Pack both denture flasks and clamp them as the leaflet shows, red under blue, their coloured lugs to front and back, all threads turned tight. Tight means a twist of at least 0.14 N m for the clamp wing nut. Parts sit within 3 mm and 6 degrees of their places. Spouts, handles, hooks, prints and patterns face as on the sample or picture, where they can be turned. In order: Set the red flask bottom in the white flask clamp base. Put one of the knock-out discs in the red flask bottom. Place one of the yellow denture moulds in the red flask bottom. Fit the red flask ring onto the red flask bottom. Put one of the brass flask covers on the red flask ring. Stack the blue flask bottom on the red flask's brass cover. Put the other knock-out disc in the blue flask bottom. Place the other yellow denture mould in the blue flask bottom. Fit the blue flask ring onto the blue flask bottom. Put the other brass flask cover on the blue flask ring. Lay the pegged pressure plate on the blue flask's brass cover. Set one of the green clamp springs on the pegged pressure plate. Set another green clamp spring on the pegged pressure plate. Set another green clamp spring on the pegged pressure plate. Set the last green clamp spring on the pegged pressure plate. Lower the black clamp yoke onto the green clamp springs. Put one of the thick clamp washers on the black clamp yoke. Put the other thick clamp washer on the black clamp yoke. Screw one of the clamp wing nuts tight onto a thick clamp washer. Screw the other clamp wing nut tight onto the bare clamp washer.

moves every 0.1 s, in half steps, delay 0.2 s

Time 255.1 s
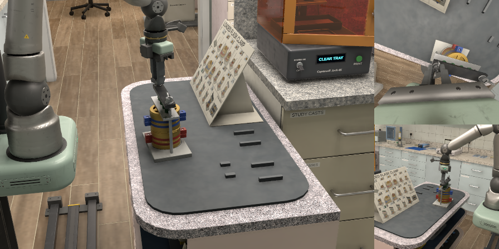C526 R475636607500600499556500417017e402532579

R498500500500598500500
R498500500500598500500e493502516
R498500500500598500500
R500500500500598500500
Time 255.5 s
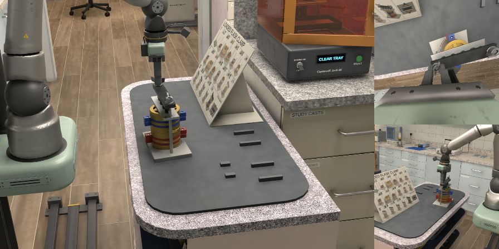C526 R475636607500600500486500401017e400533583

R500500502500598500500
R500500502500598500500e489506532
R500500502500598500500
R500500502500598500500
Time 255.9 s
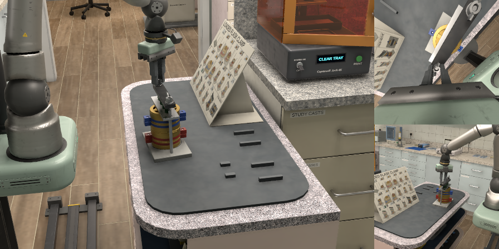C526 R475636607499600500422500438017e398533588

R500500502500598500500e482516553
R500500502500598500500
R500500502500598500500
R500500502500598500500
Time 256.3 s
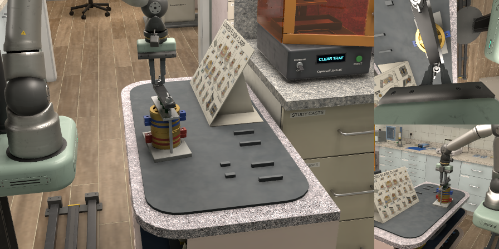C526 R475636607500600500400500508017e394537599

R500500502500598500500
R500500502500598500500
R500500502500594500500
R500500502500572500500
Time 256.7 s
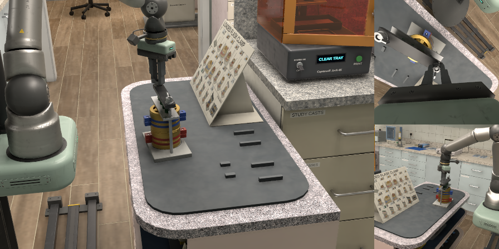C526 R475636607500600501433500574017e391544614

R500500502500546500540
R500500502500522500500
hold
R500502498
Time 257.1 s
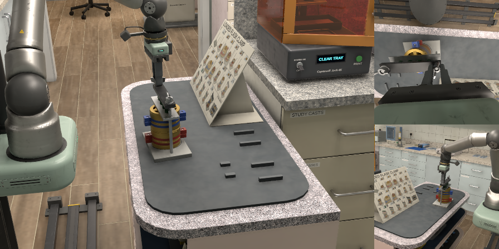C526 R475636607500600500475500597035e390550622

hold
hold
hold
R500500500500456500500
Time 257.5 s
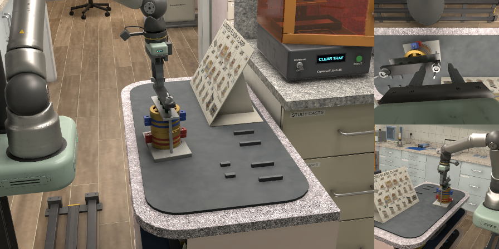C526 R475636607500600500476500597057e390550622

R500500500500412500500
R500498498500398500500
R500500500500396500500
R500500500500396500500
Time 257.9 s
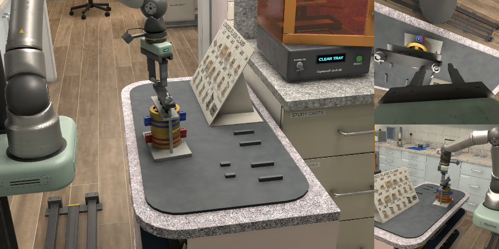C526 R475636607500600500430500571057e391543612

R500500500500396500500
R500498500500396500500
R500498500500398500500
R500500500500398500500
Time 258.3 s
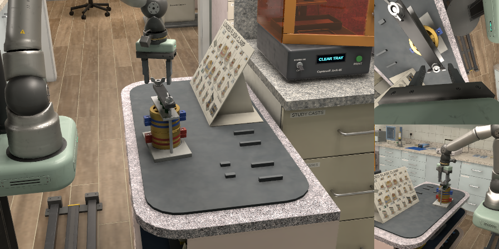C526 R475636607500600500400500499057e395536596

R500500500500396500500
R500500500500396500500
R500500500500398500500
R500500500500398500500
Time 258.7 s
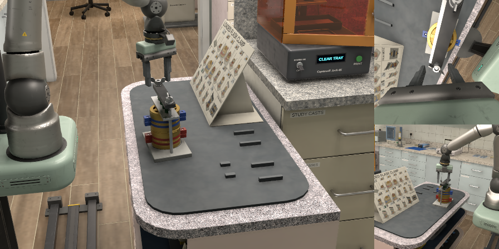C526 R475636607500600500431500428057e399533585

R500500500500396500473
R500500500500396500500
R500500500500404500500
R500500498500440500500
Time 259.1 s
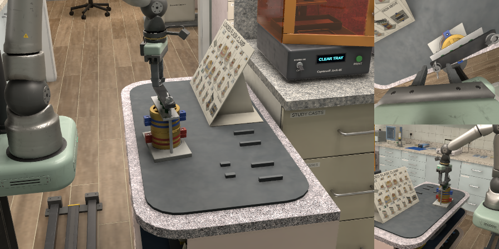C526 R475636607500600500503500400030e401532580

hold
hold
R500500502500500500480
hold
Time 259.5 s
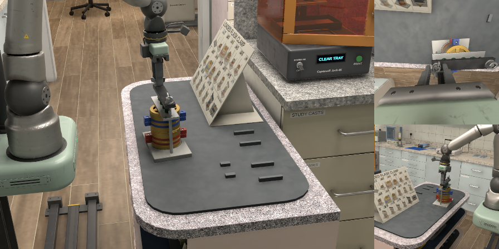C526 R475636607500600500529500404030e401532579

R500500500
hold
hold
R500500500500500502492
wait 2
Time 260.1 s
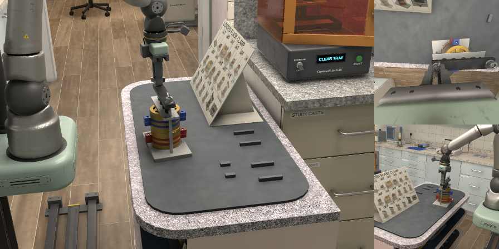C526 R475636607500600500530500404017e402532580

R500500500500544500500e495502514
R500500500500586500500
R500500500500586500500
R500500500500570500500
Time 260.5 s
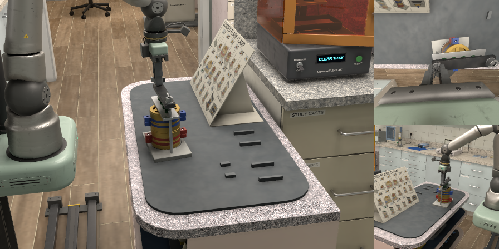C526 R475636607500600500507500400017e401532582

R500500500500552500500
R500500500500536500500
R500500500500526500500
R500500500500518500500
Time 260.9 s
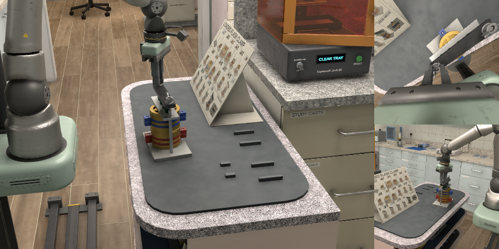C526 R475636607500600500462500407017e400532583

R500500500500512500500
hold
hold
R500500500500520500500
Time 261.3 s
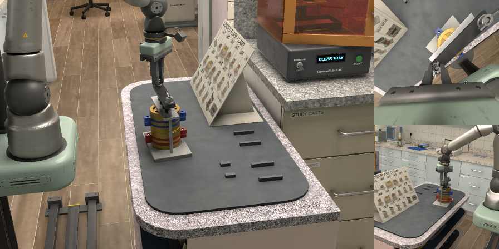C526 R475636607500600500454500411018e400532583

R500500500500532500500
R500500500500526500500
R502500500500518500500
hold
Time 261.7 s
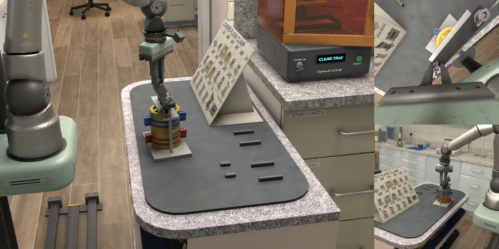C526 R475636607500600500444500417018e400532583

hold
R500500500500504500522
hold
hold
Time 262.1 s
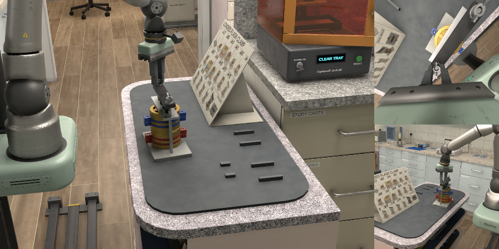C526 R475636607500600500440500420019e400532584

hold
hold
hold
R500488500500500500504
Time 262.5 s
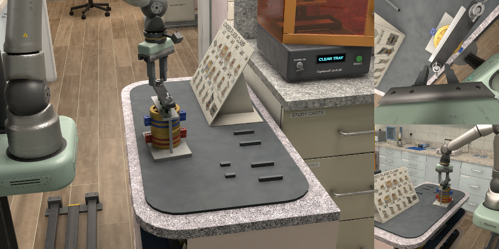C526 R475636607500600500439500421040e400532584

R500472500500500500514
R500450500
R500432500500500500512
R500422498
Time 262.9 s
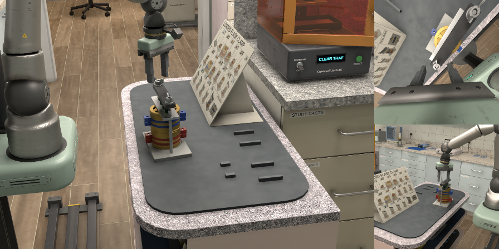C526 R475630607500600500439500421054e399531578

R500418498500500502510
R500420500
R500430502500500500504e506502452
R500448500
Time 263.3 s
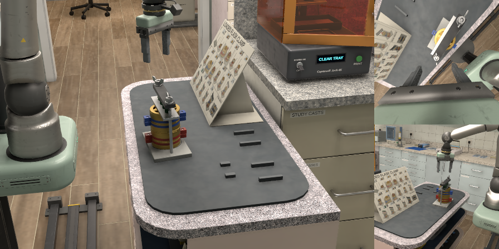C526 R475612607499600500439500421076e399530564

R500466500
R500484502
hold
R500500500
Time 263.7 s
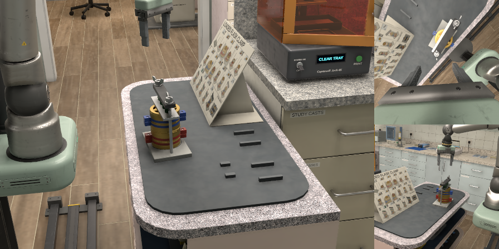C526 R475604607500600500439500421080e400531558

hold
hold
hold
hold
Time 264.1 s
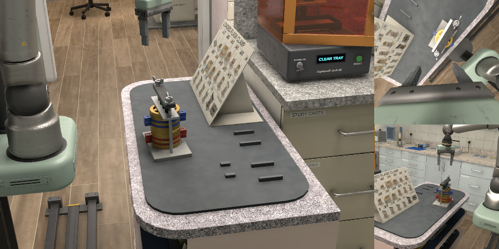C526 R475604607500600500439500421080e400531558

hold
hold
hold
hold
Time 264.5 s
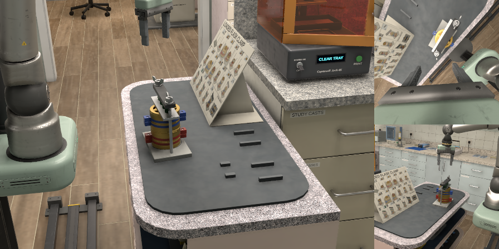C526 R475604607500600500439500421080e400531559

done
